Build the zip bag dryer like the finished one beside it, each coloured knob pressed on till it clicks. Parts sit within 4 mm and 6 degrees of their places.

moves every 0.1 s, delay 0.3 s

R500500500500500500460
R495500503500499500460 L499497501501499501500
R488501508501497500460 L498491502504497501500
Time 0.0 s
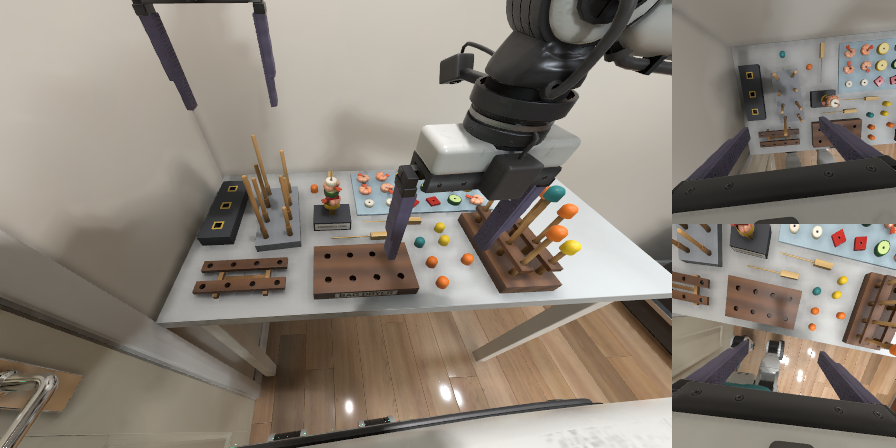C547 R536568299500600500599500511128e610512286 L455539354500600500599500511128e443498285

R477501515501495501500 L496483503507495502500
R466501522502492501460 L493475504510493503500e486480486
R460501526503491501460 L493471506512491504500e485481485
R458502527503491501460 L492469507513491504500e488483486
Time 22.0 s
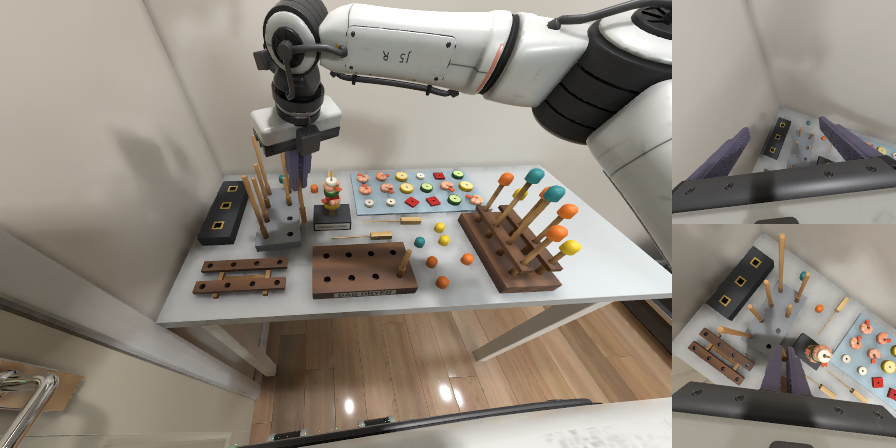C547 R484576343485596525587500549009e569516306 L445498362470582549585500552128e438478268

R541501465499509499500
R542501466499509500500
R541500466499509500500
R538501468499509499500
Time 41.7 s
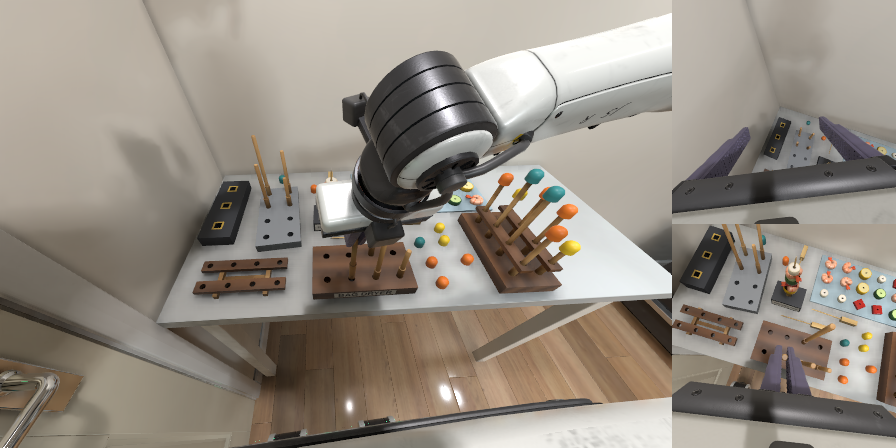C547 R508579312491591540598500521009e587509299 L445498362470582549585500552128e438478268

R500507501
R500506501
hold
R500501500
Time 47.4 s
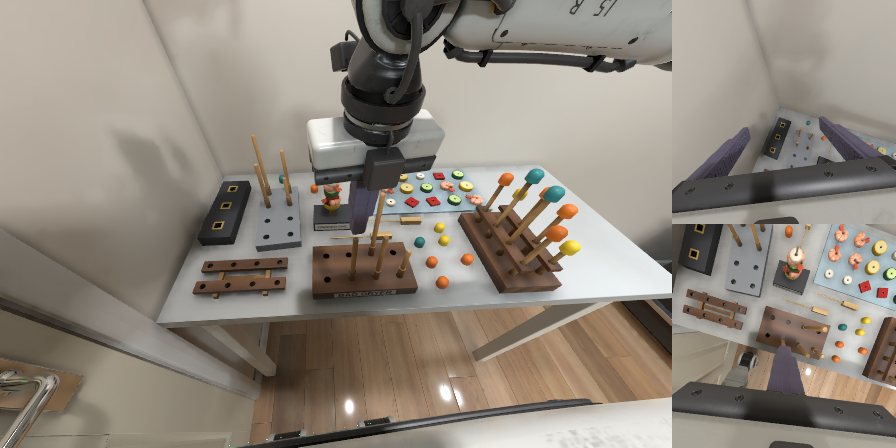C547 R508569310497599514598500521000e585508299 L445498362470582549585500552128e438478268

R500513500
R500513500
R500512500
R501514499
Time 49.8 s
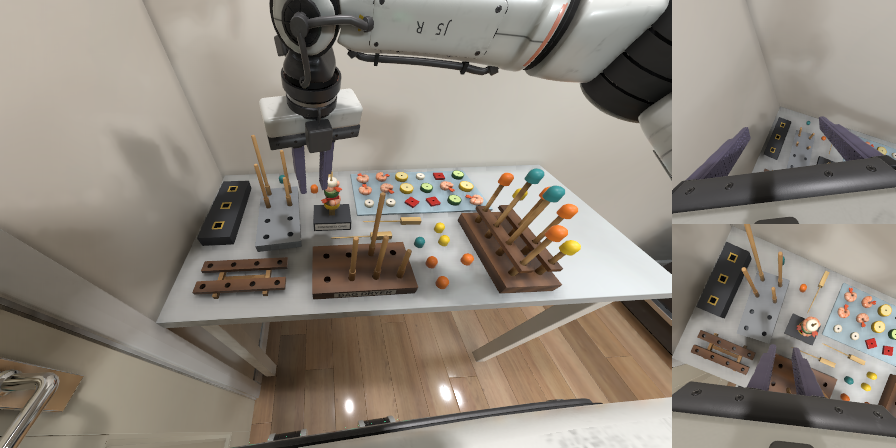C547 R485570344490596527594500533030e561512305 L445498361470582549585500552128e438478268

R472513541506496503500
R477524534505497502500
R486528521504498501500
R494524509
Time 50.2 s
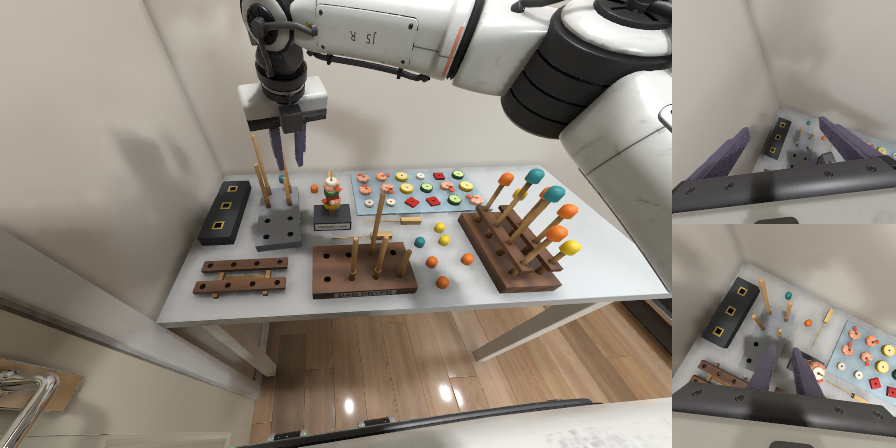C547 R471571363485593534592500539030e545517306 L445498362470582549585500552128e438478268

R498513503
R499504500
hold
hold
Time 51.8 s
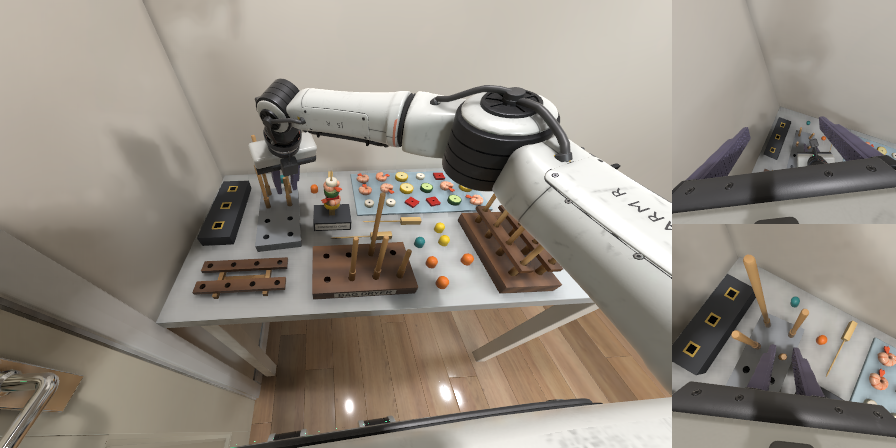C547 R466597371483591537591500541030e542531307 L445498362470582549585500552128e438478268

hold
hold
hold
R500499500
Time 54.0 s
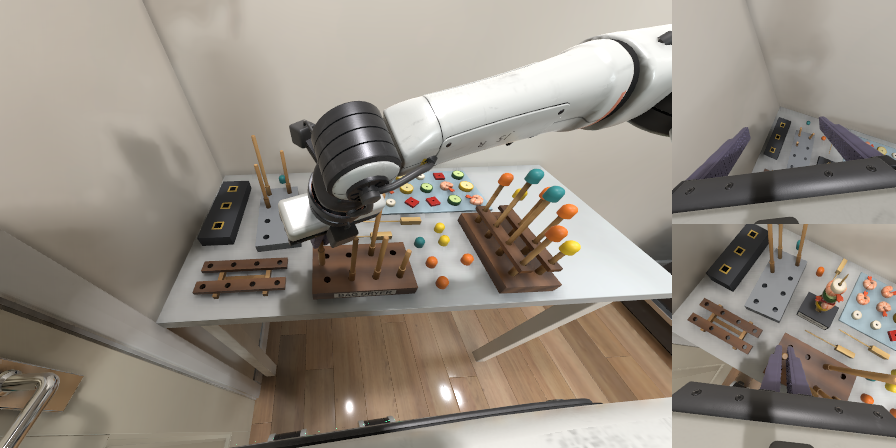C547 R494587314482591538591500542009e578513304 L445498362470582549585500552128e438478268

R500501500
hold
hold
hold
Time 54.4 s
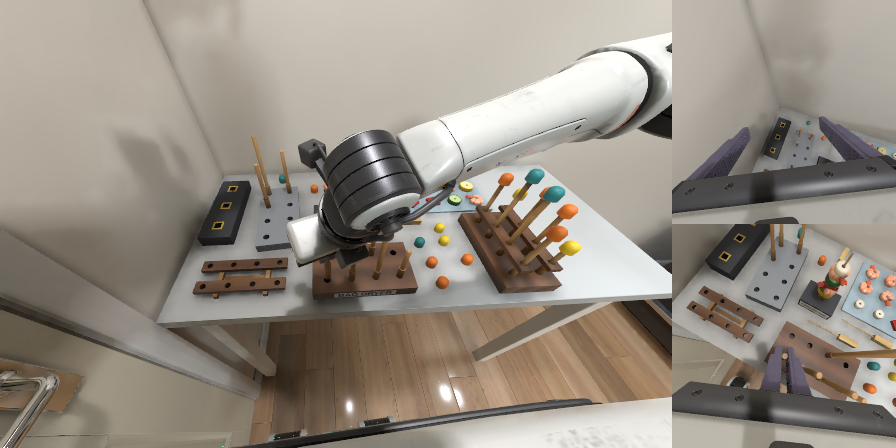C547 R495590311483591537591500541009e578514304 L445498362470582549585500552128e438478268

R499503500
R498506499
R499506499
R500505499
hold
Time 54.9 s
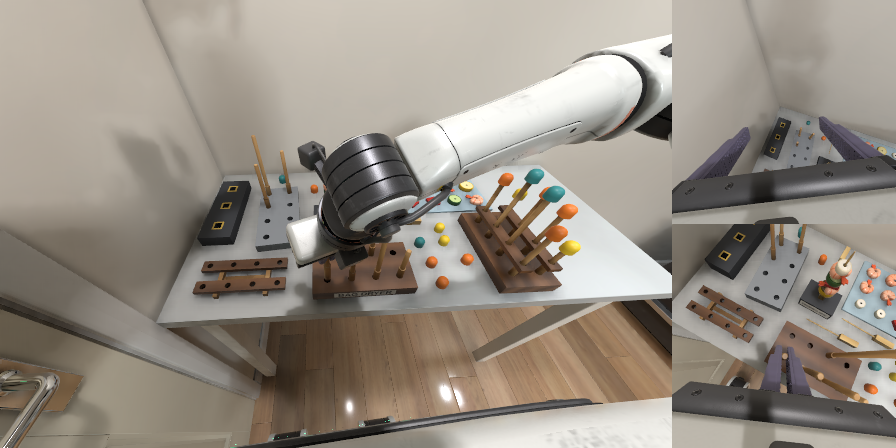C547 R494591311483591537591500541009e577515304 L445498362470582549585500552128e438478268

R500501500
hold
hold
R500503500
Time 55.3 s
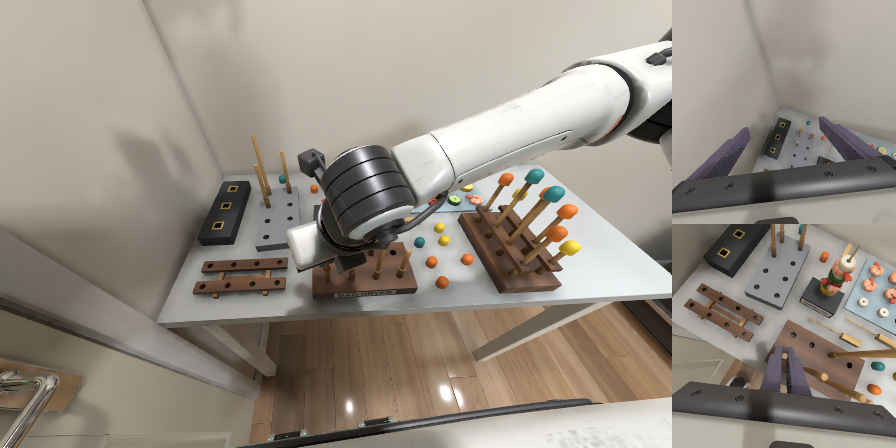C547 R494593311483591537591500541009e577515305 L445498362470582549585500552128e438478268

R500506500
R500509499
R500512499
R501515499
R501516499
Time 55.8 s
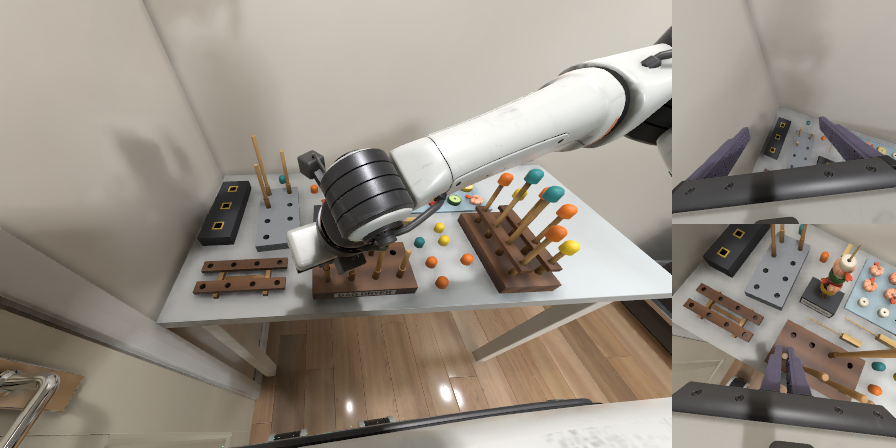C547 R494593311483591538591500541009e577516305 L445498362470582549585500552128e438478268

R501516499
R501515499
R501513499
hold
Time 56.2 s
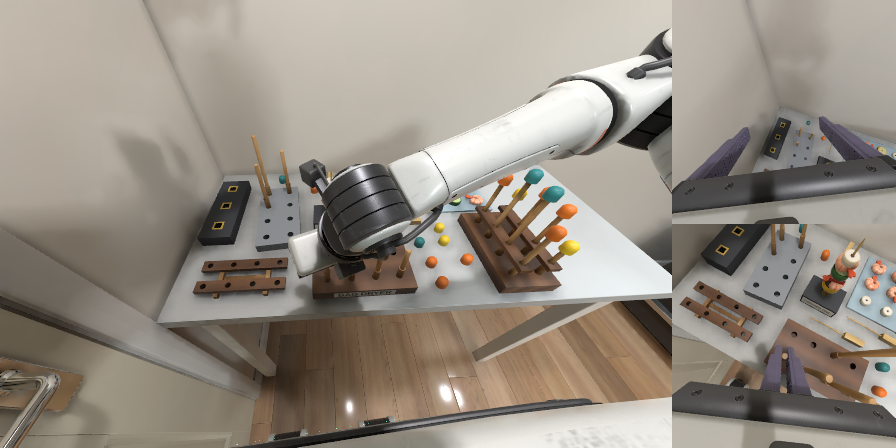C547 R494597311482591539591500541009e576518306 L445498362470582549585500552128e438478268

hold
hold
hold
hold
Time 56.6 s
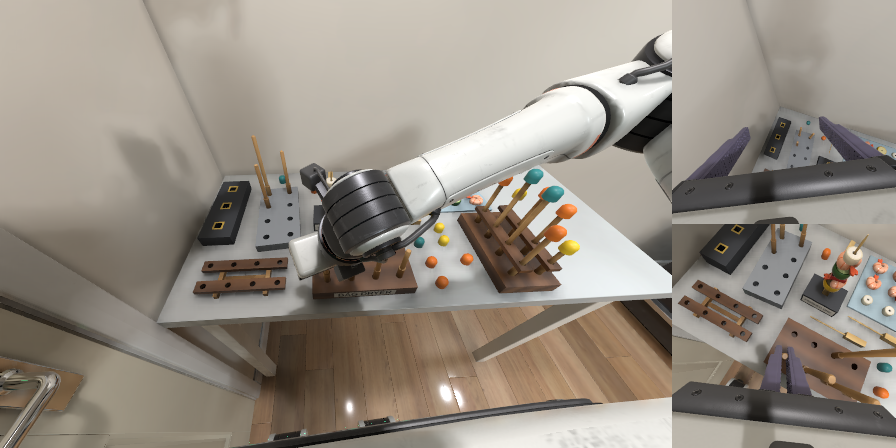C547 R494597311482591539591500541009e576518306 L445498362470582549585500552128e438478268

hold
R501508499
R501505499
R501503499
R501500499499500499521
hold
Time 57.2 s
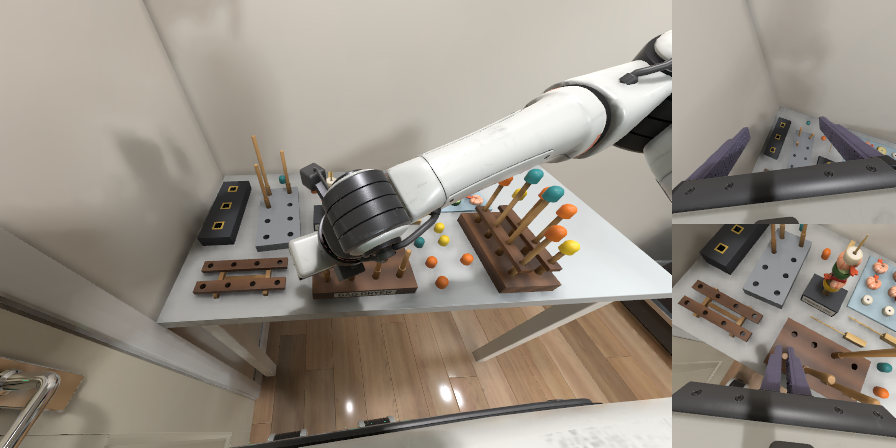C547 R494597311482591538591500541009e576518306 L445498362470582549585500552128e438478268

hold
hold
hold
hold
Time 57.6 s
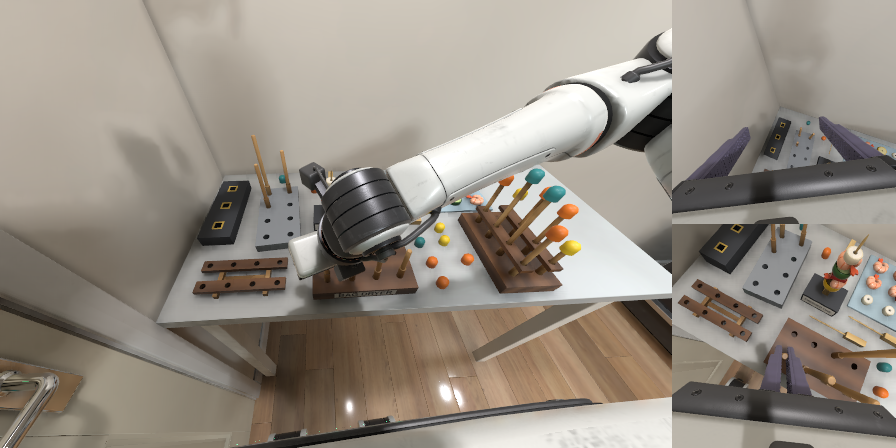C547 R494597311483591538591500541009e576518305 L445498361470582549585500552128e438478268

R499498500
R499491500
R499482501
R497471505500499501500e503483493
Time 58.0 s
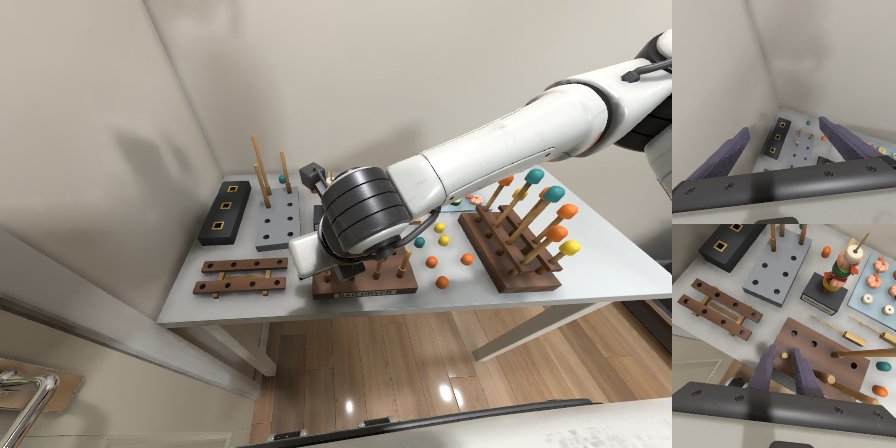C547 R494597310483591538591500541030e576518305 L445498362470582549585500552128e438478268

R492465511501498501500
R482474523503498502500
R473486534504497502500
R470492539504496502500
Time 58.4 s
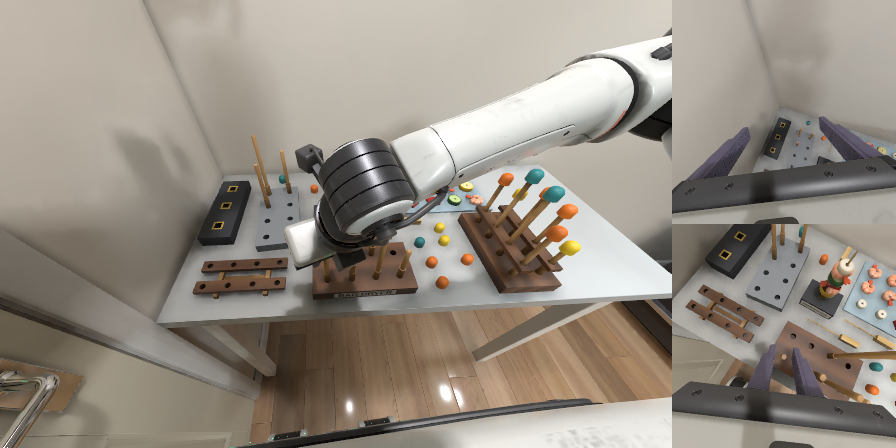C547 R493587312482591538591500542030e577511303 L445498362470582549585500552128e438478268

R470492540505496503500
R470491540506496503500
R470491540505496503500
R469492540505495503500
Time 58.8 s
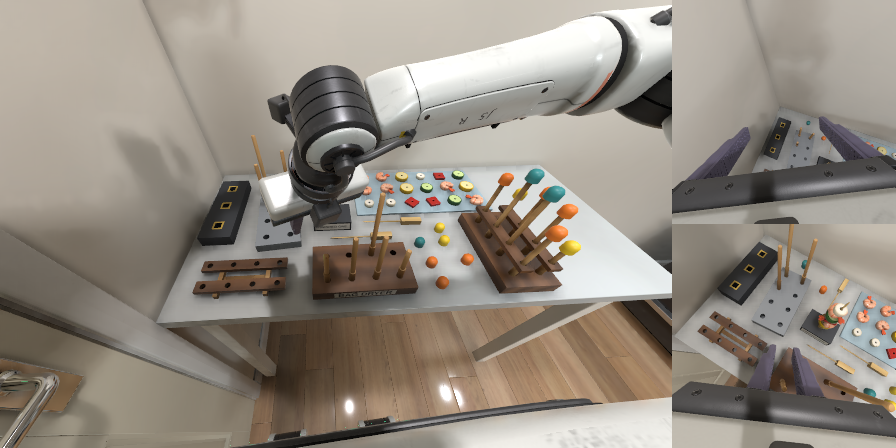C547 R483580325478589541589500546030e572512304 L445498362470582549585500552128e438478268

R469492540506495504500
R470492539506496504500
R470491539505496503500
R470491539505496503500
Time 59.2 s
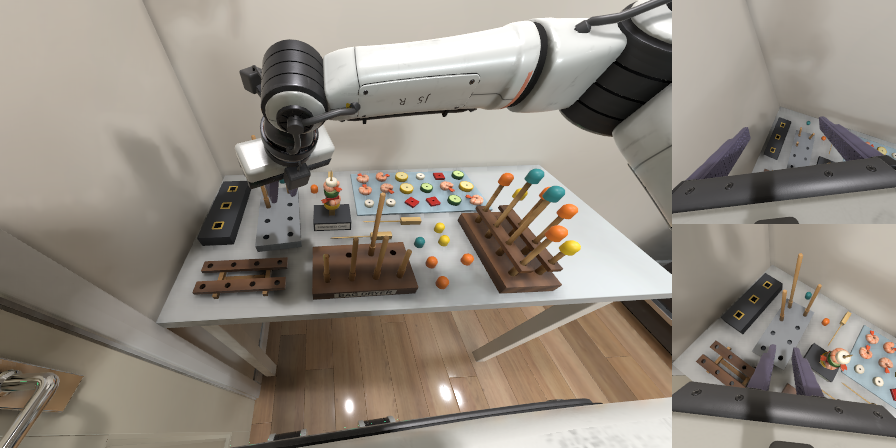C547 R468576345471584546585500553030e561516306 L445498362470582549585500552128e438478268

R471492537505496503500
R477494529505497503500
R485496520504498502500
R493498510
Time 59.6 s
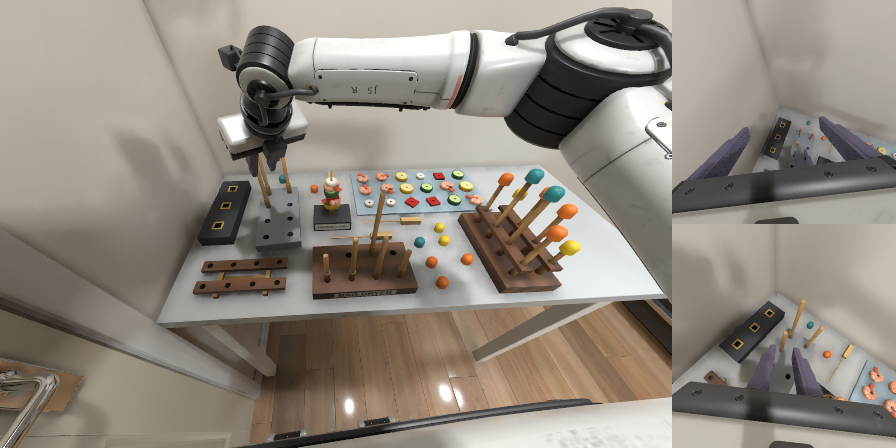C547 R457573360466580549582500557030e552518307 L445498362470582549585500552128e438478268

hold
hold
R500500501
hold
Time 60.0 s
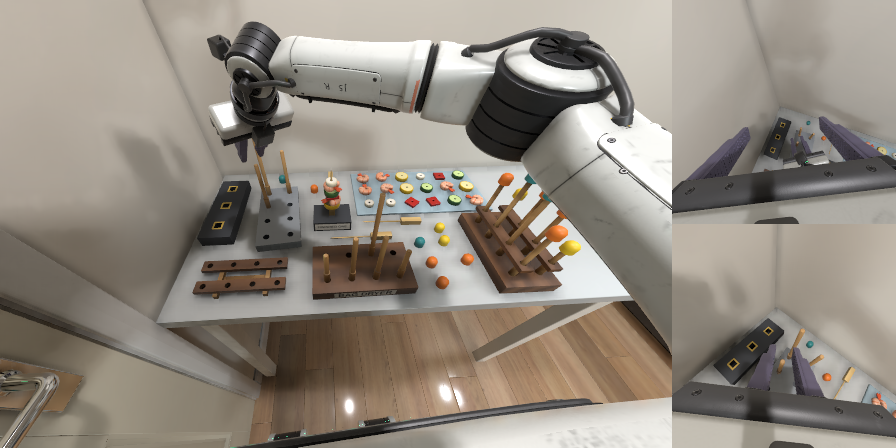C547 R449571369462577551580500560030e545521306 L445498362470582549585500552128e438478268

hold
R500508499
R500517499
R500524500
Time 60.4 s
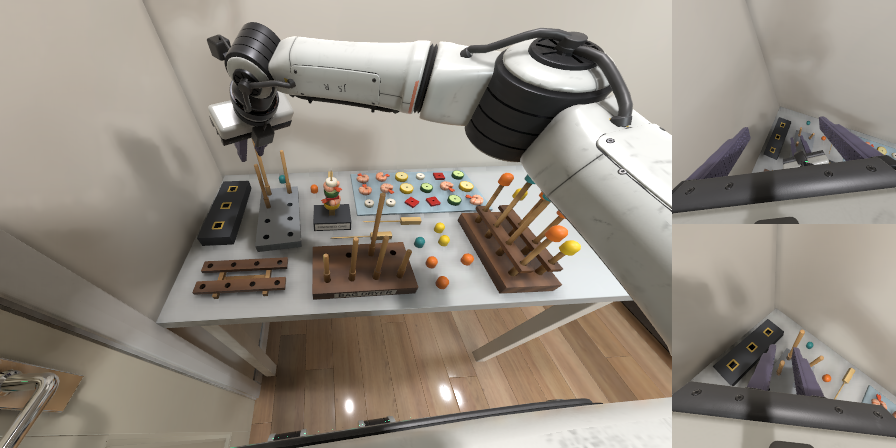C547 R449571369462577552580500560030e545521306 L445498362470582549585500552128e438478268

R501526501
R501524500
R501519500
R500511500
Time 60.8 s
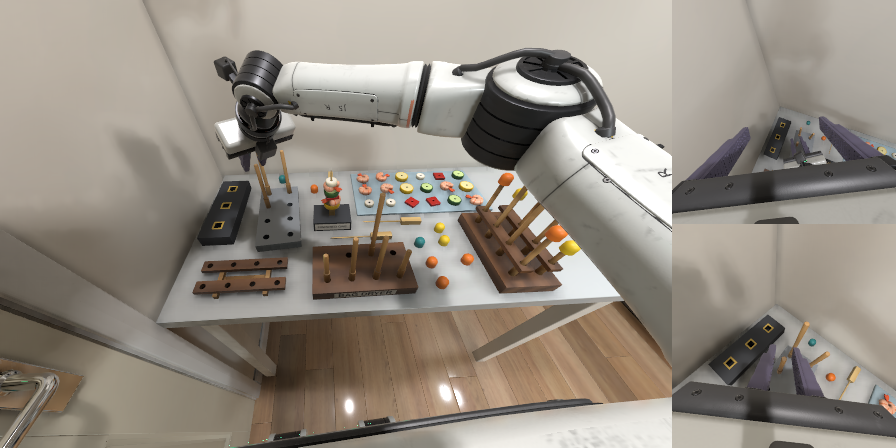C547 R449579369462577552580499560030e545524307 L445498362470582549585500552128e438478268

R500503500
hold
R500500500500500500470
hold
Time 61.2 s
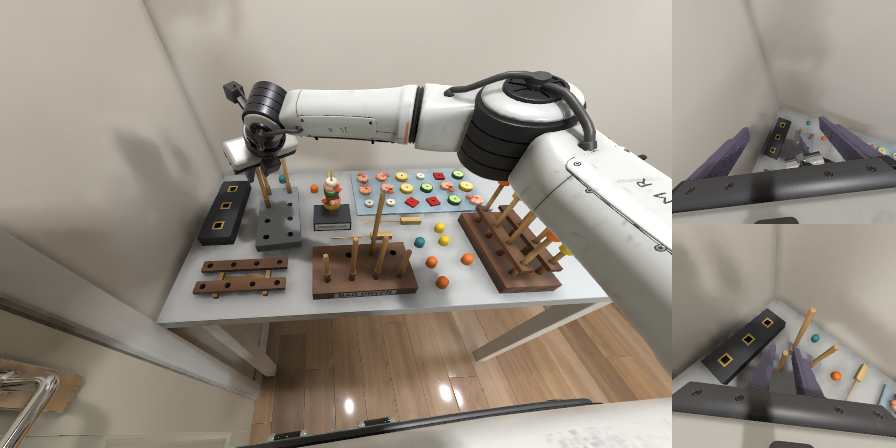C547 R450585369462577552580500560030e545528308 L445498362470582549585500552128e438478268

hold
hold
hold
hold
R500499500
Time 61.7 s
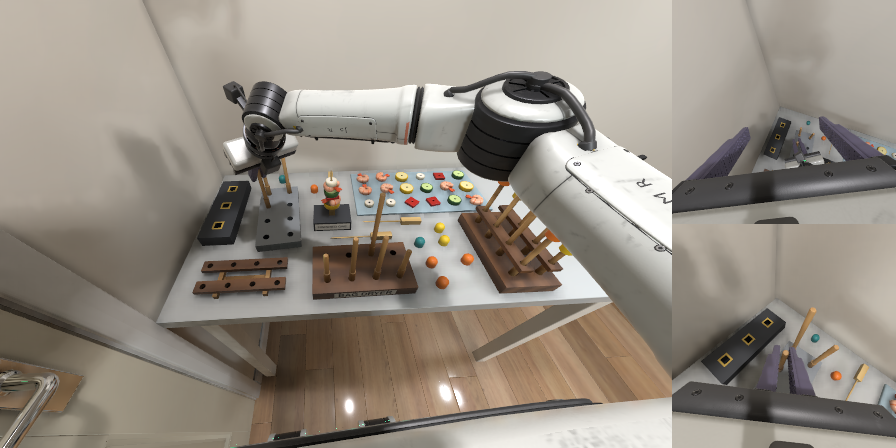C547 R450585369462577552580500560009e545528308 L445498362470582549585500552128e438478268

R500491500
R502483499
R508478492500502500500
R516477484500503500500
R525485475500503500500
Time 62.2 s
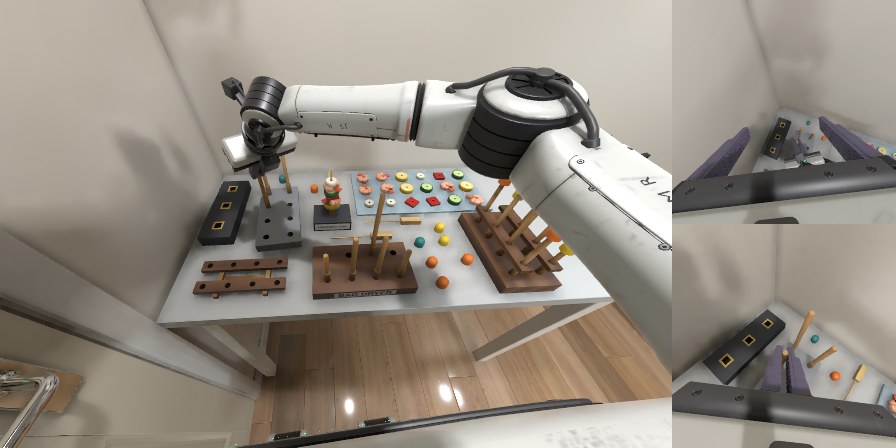C547 R450583369462577552580500560008e545527307 L445498362470582549585500552128e438478268

R532495469499504500500
R534500467499505500500
R534500467499505500500
R534500467499505499500e529486494
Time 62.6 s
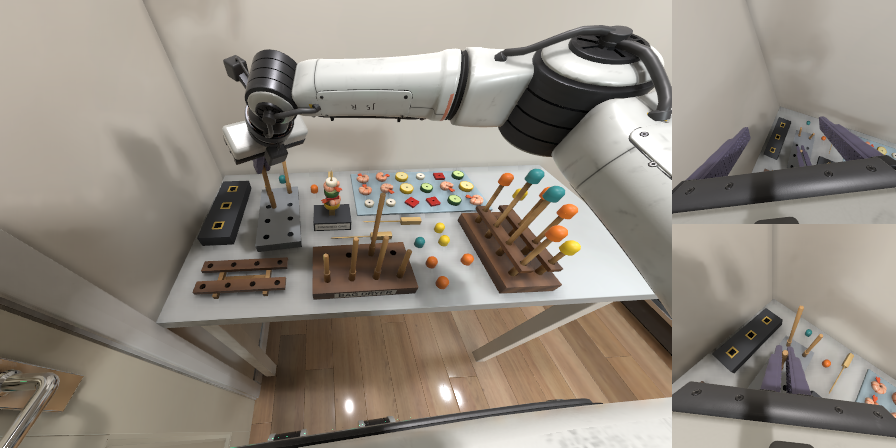C547 R460575359464576554583500555008e558519307 L445498362470582549585500552128e438478268

R535500466499505499500
R535500466499505499500
R535500467499505499500
R533501468500505499500
